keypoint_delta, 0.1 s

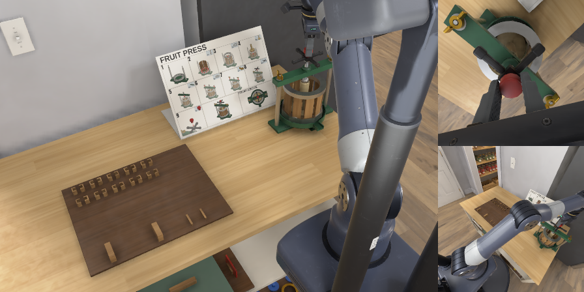R 262 752 1253, 1 100 2, 5 -2 100, 28. Base. Camera 1041, -3 68 73, 100 4 0

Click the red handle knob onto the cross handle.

R500497500496500467500500531 B500500500
